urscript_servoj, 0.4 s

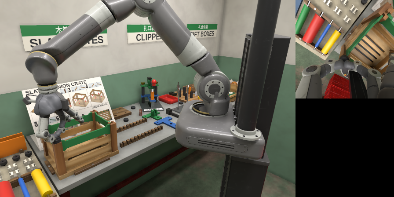R joints -13 34 20 93 -31 65 106, 578 275 176, 0 0 -100, 8 -100 0, 0, tips 0 -13 159, 30 125 157, 0 7 160, -30 125 157. Torso joints 762. Base. Camera 54 801 570, 29 -89 -34, -95 -31 0
servoj([-0.2277, 0.6017, 0.3528, 1.6180, -0.5417, 1.1302, 1.8444])
rq_move(255)
set_thumb([0.000, -0.013, 0.159])
set_index([0.030, 0.125, 0.157])
set_middle([0.000, 0.007, 0.160])
set_ring([-0.030, 0.125, 0.157])
set_torso([0.762])
set_base([0.000, 0.000, 0.0000])

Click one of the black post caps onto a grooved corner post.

servoj([-0.2337, 0.6274, 0.3451, 1.6224, -0.5394, 1.0965, 1.8610])
set_thumb([0.000, -0.008, 0.155])
set_index([0.030, 0.118, 0.163])
set_middle([0.000, -0.002, 0.155])
set_ring([-0.030, 0.119, 0.162])
set_base([0.000, 0.000, 0.0004])
